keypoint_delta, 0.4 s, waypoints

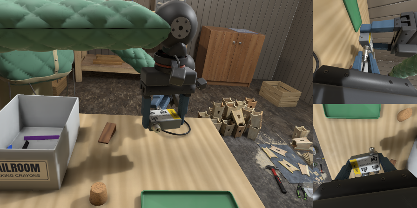R 44 266 455, 2 100 -4, -94 0 -33, 75. L 27 267 514, -35 28 -89, -39 -91 -13, 17. Camera 372, 5 44 89, 99 -10 0

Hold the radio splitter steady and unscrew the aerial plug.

R500499499486500499511500506 L502506502497472496501502497
